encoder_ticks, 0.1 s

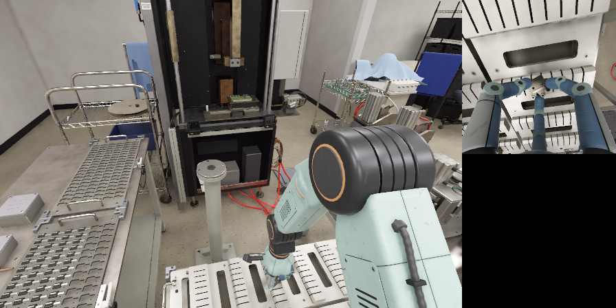R joints 2 32 119 -1 20 37, 412 -16 829, 2 -1 -100, 78 -62 2, 29, tips 0 -22 145, 18 10 145, -21 13 147. Torso joints 279. Base. Camera 60 193 1550, 82 -16 -54, -19 -98 0
2069,2412,3398,2039,2279,2475,29,0,-22,145,18,10,145,-21,13,147,279,0,0,2048

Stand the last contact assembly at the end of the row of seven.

2068,2396,3400,2038,2295,2476,13,0,-21,145,16,9,144,-16,9,144,279,0,0,2048
